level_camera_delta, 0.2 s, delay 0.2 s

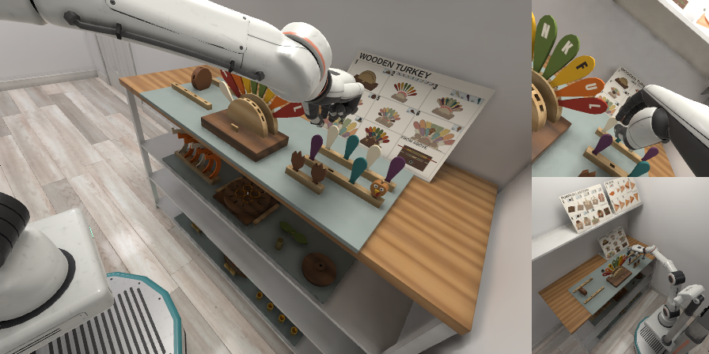R 173 276 557, 25 91 33, 56 -41 72, 11, tips 23 70 171, 29 102 178, 5 103 177, -14 57 94, -31 56 85. Base. Camera 1297, 8 65 76, 99 -12 0

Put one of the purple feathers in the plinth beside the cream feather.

R500519500500500500499t500500500r500500500l500500500 B500500500
